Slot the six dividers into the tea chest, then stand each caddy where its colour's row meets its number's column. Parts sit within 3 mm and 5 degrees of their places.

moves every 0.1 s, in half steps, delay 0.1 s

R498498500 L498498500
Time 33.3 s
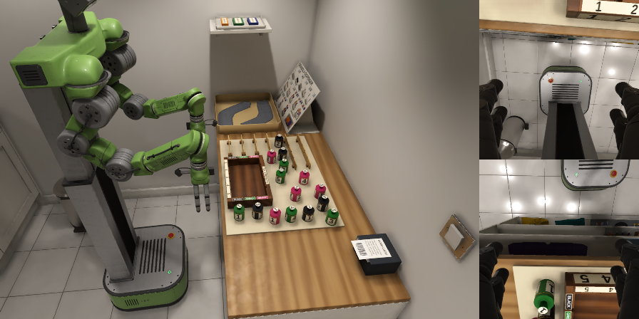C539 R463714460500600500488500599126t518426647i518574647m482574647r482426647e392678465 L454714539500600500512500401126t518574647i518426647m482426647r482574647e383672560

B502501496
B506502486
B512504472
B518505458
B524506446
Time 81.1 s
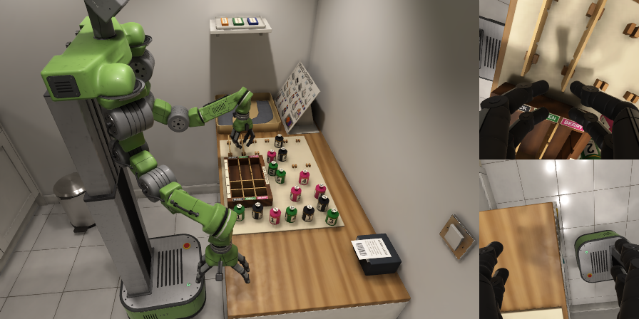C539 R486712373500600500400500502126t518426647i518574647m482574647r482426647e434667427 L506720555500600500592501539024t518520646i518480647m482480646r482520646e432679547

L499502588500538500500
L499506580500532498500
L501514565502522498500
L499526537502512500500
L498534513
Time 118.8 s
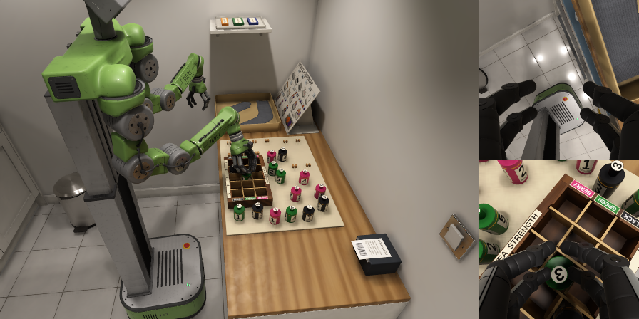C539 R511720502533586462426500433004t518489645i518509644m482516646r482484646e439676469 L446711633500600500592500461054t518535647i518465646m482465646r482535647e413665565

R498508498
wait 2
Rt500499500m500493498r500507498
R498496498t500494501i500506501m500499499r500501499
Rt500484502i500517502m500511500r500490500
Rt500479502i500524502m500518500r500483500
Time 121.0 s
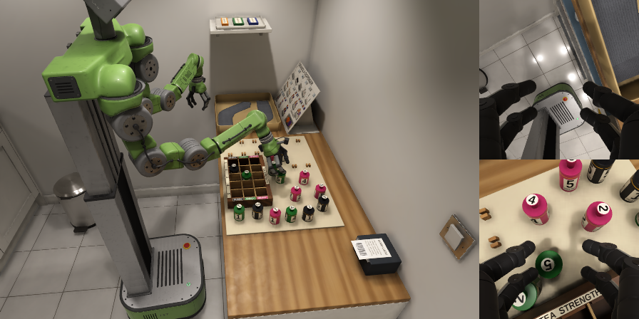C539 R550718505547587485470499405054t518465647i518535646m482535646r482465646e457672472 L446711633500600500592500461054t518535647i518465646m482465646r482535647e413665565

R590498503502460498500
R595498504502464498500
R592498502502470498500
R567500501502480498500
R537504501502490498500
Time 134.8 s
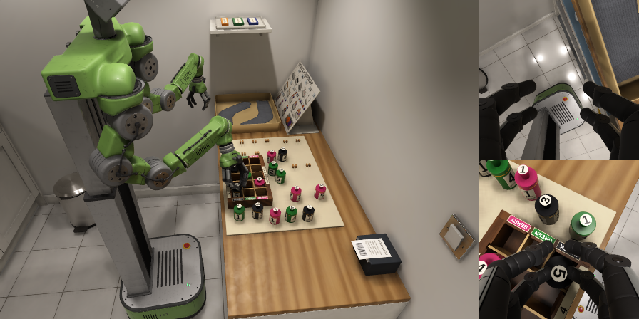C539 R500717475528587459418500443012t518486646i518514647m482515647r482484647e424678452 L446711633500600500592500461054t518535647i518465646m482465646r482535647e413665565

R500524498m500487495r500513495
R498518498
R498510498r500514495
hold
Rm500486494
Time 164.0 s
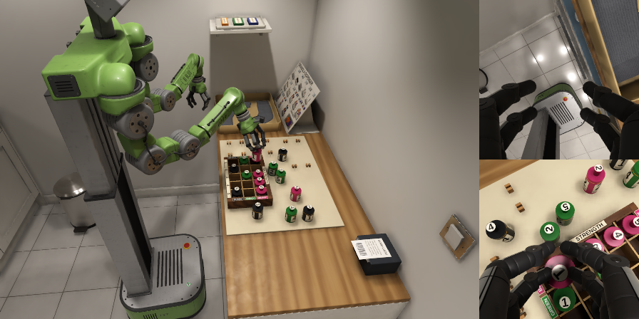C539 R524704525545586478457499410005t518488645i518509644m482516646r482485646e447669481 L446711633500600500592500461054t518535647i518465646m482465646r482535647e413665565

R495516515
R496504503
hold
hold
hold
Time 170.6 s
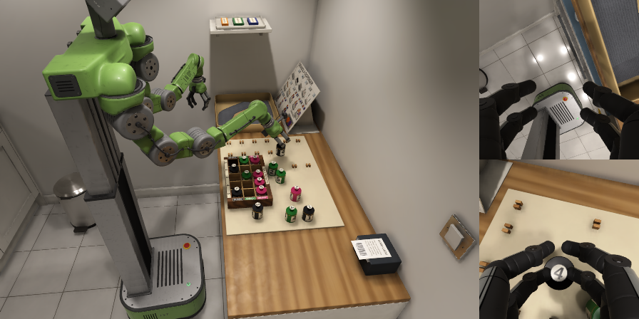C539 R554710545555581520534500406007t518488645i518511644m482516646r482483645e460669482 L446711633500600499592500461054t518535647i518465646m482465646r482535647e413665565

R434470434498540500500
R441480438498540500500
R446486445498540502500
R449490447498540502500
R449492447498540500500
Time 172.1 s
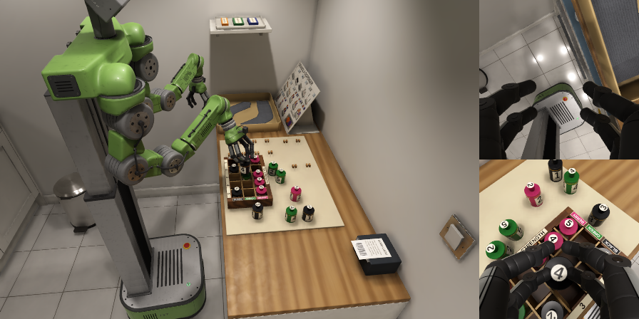C539 R507701497545581463435501424007t518488645i518511644m482516646r482483645e432675464 L446711633500600499592500461054t518535647i518465646m482465646r482535647e413665565

R469532465498518500500
R486524482
hold
hold
hold
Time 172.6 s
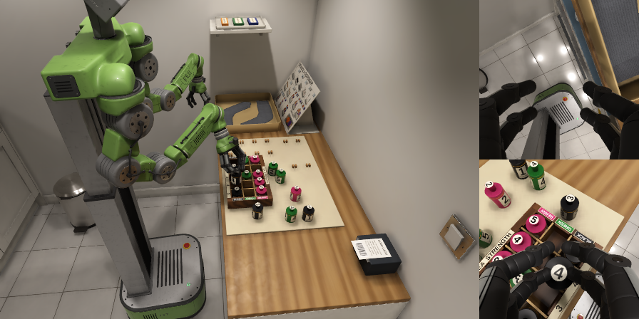C539 R499707489540581456426500433007t518488645i518511644m482516646r482483645e427677458 L446711633500600499592500461054t518535647i518465646m482465646r482535647e413665566

hold
hold
R497500496
R497500496
hold
hold
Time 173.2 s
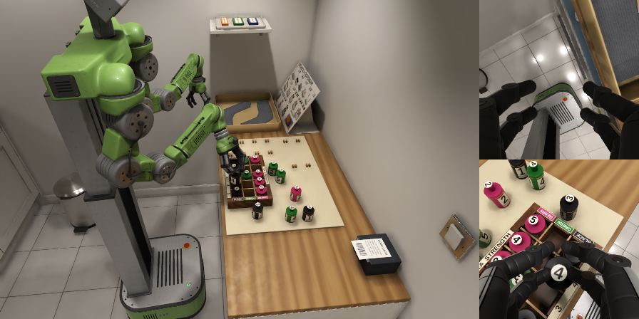C539 R499707488539581456426500433007t518488645i518511644m482516646r482483645e427677458 L446711633500600500592500461054t518535647i518465646m482465646r482535647e413665565

hold
R497500496i500501500m500495498r500506499
Ri500500501m500494498
Ri500499500
R500500498i500499500r500507498
Rt500496502i500505502m500500501r500501500
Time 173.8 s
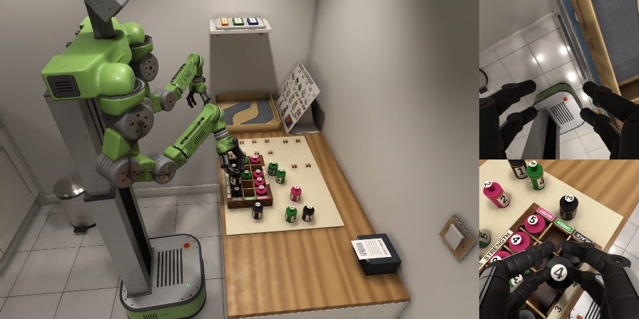C539 R499707488540581456426500433007t518488645i518511644m482516646r482483646e427677458 L446711633500600500592500461054t518535647i518465646m482465646r482535647e413665565

hold
Rr500501501
hold
R498500498m500498500r500502500
R498504500r500503499
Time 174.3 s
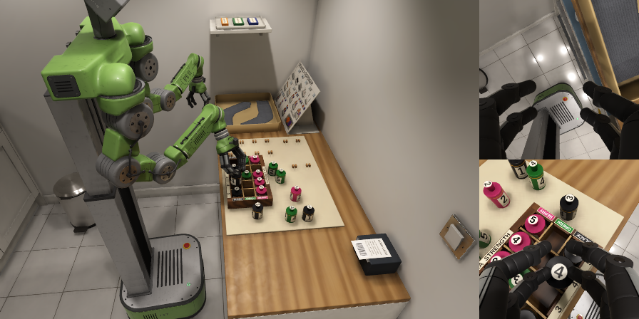C539 R499708488540581456426500433015t518484647i518516646m482517647r482483647e427677458 L446711633500600500592500461054t518535647i518465646m482465646r482535647e413665565

R496508501m500497500
R496516501m500497499r500503499
R498526498
R498534498r500503499
R498536498m500497499
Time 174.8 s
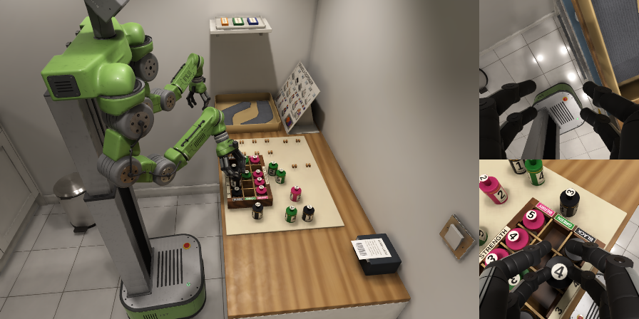C539 R499711489539581456426500433016t518484647i518516646m482517647r482483647e427679458 L446711633500600500592500461054t518535647i518465646m482465646r482535647e413665565

R498536498
R498534498r500504499
R500528498m500496498
R498520498
R497510496
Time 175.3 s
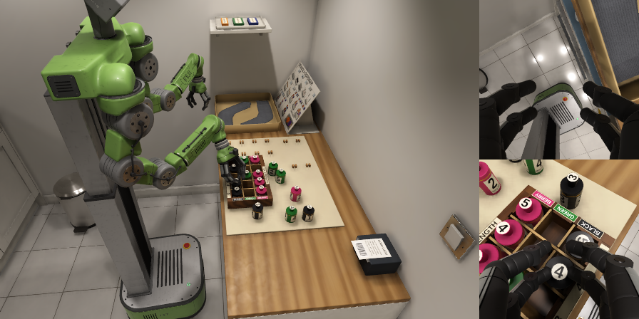C539 R499721489539581456426500433016t518484647i518516646m482517647r482483647e426683457 L446711633500600500592500461054t518535647i518465646m482465646r482535647e413665565

hold
Rm500496499r500504498
hold
hold
hold
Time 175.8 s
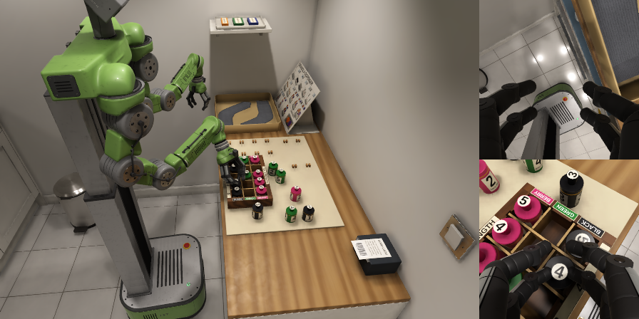C539 R499722489540581456426500433016t518484647i518516646m482517647r482484647e426684457 L446711633500600500592500461054t518535647i518465646m482465646r482535647e413665566

R498498498t500494500i500506500m500502499r500498499
R498496498t500489500i500512500m500509499r500490499
Rt500484500i500516500m500517499r500482499
Rt500486500i500515500m500518500r500482500
R500498498m500512501r500488501
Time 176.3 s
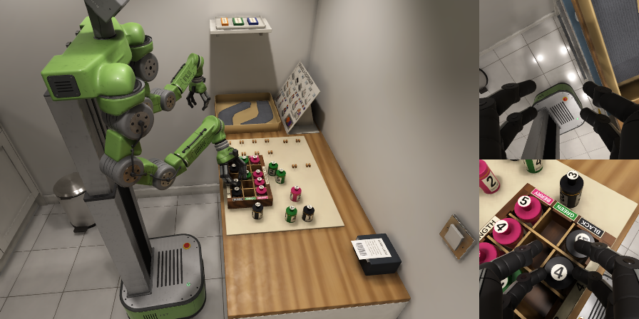C539 R499722489540581456426500433040t518471647i518528646m482527646r482473646e426684457 L446711633500600500592500461054t518535647i518465646m482465646r482535647e413665565

R500494498r500495501
R499480496
R502470491502498500500
R515474473502490502500
R532482453503482504500
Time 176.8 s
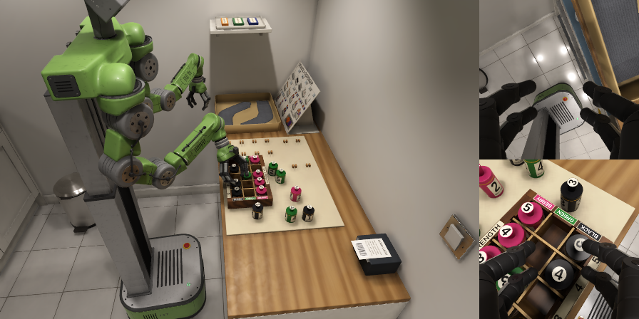C539 R500717488540581458427501432054t518465647i518535646m482535647r482465647e426683457 L446711633500600499592500461054t518535647i518465646m482465646r482535647e413665565

R539492439503472504500
R541498437503466504500
R537500442503464504500
R534500446503464504500
R533500449503462504500
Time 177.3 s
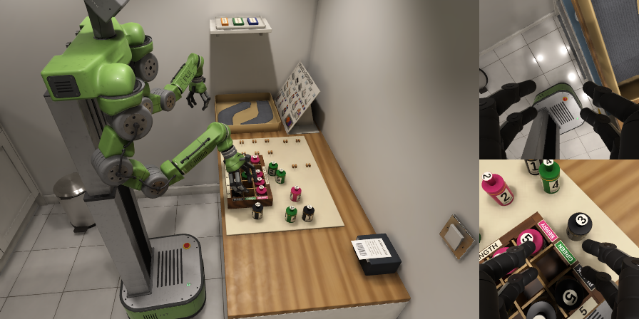C539 R509716475546584470446500416054t518465647i518535646m482535647r482465647e421685449 L446711633500600500592500461054t518535647i518465646m482465646r482535647e413665565

R534500446503462504500
R539502439501466504500
R542504435501470504500
R535510448500478502500
R520512467500488500500
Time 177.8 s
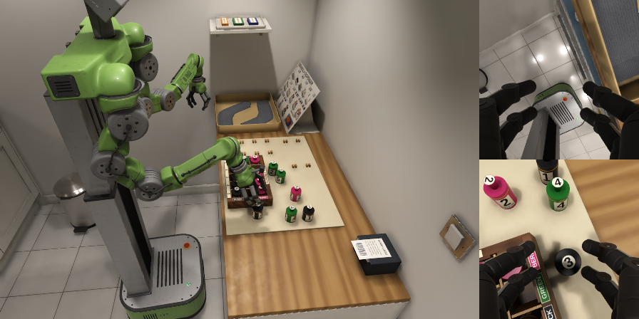C539 R520717460549587488476500403054t518465647i518535646m482535647r482465647e419686446 L446711633500600499592500461054t518535647i518465646m482465646r482535647e413665566

R507508486500494500500
hold
R498498498
hold
R498502498t500503500i500497500m500497500r500503500
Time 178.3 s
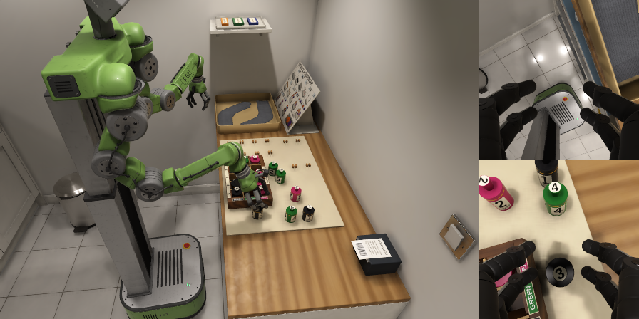C539 R523719456549587491482500402054t518465647i518535646m482535647r482465647e420686446 L446711633500600500592500461054t518535647i518465646m482465646r482535647e413665565

R496514499t500509500i500492500m500491500r500508500
R494524499t500512500i500488500m500488500r500512500
R494524499t500512500i500488500m500488500r500512500
R496516499t500513500i500488500m500488500r500512500
Rt500506500i500489500m500489500r500511500
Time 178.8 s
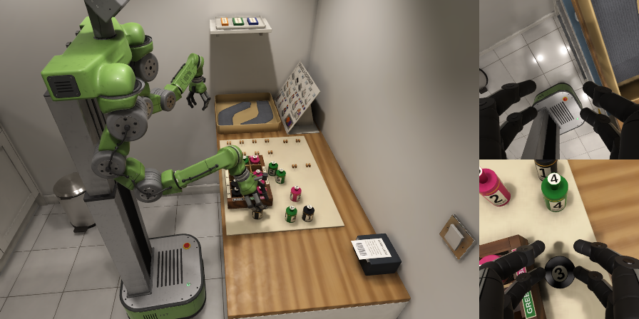C539 R522723456549587491482500402033t518476647i518525646m482525647r482475647e418687446 L446711633500600500592500461054t518535647i518465646m482465646r482535647e413665566

Rt500506500i500495500m500494500r500505500
Rt500501500m500498500
Rt500505498i500496498m500495498r500505498
Rt500506498i500493497m500492497r500508497
Rm500492497r500508497
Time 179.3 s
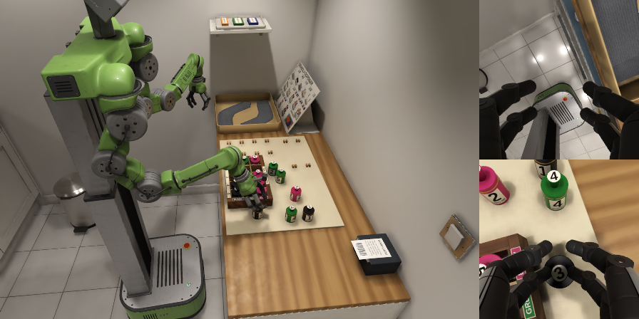C539 R522724456549587491482500402013t518486646i518515646m482517647r482483646e418687446 L446711633500600500592500461054t518535647i518465646m482465646r482535647e413665565

Rt500504499i500495499m500492497r500508497
R498492498
R498474498t500495502i500504503m500498501r500502501
R498452500500502500500t500495502
R492430512500508500500m500497500r500503500
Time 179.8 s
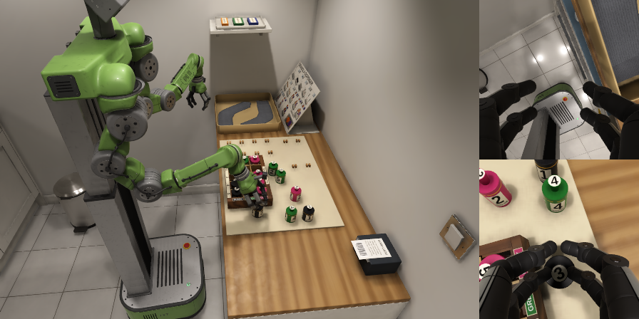C539 R522720456549587491481500402006t518489646i518511645m482517647r482483647e418687446 L446711633500600500592500461054t518535647i518465646m482465646r482535647e413665565

R483416528500514500500
R470426553500520500500m500496499r500504499
R458444578500526500500m500495499r500505499
R453466591500530500500m500495498
R452480595500534500500r500506499
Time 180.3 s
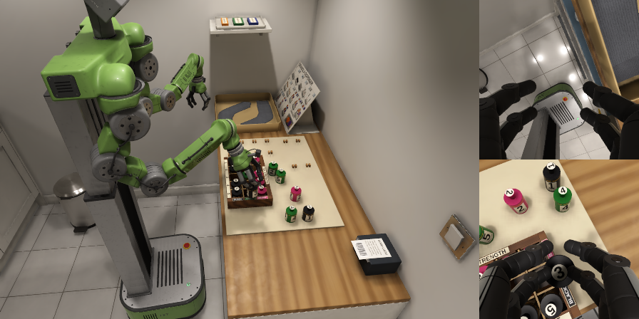C539 R516704467548586484468500405011t518486647i518514647m482517648r482483648e423682448 L446711633500600500592500461054t518535647i518465646m482465646r482535647e413665565

R450490596500536502500m500494498r500506498
R450496596502534502500m500494498
R451506593502528500500r500507497
R454516587500522500500
R465526560500516502500m500493497
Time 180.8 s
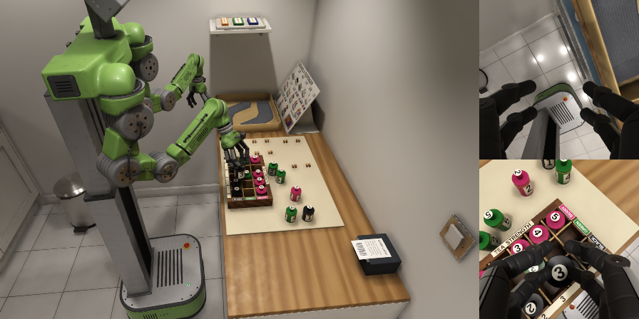C539 R502702495540586469439500420012t518486647i518514647m482516647r482484647e429676459 L446711633500600500592500461054t518535647i518465646m482465646r482535647e413665565

R480530533502510502500r500507497
R492522510m500492497
R496508501
Rm500491497r500508497
hold
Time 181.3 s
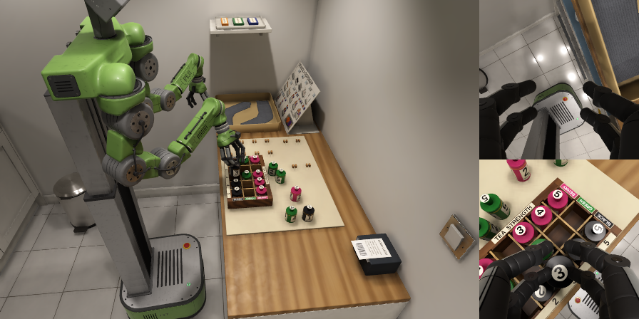C539 R499708502538587467434500425012t518486647i518514647m482516647r482484647e430676464 L446711633500600500592500461054t518535647i518465646m482465646r482535647e413665565

hold
Rm500490497r500509497
R500498498
hold
R500498498
Rm500489496r500510497
